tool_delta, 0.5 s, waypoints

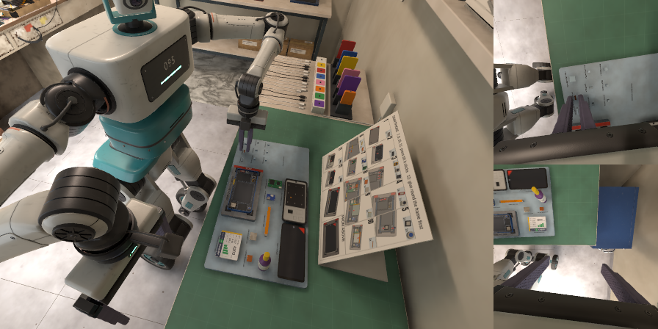R -155 491 134, 0 100 0, -35 0 -94, 128. L 35 664 640, 0 100 0, 98 0 -17, 14. Base. Camera 1505, 5 77 64, 100 -6 0

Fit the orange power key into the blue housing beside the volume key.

R500500500 L501500511500500500500 B500500500
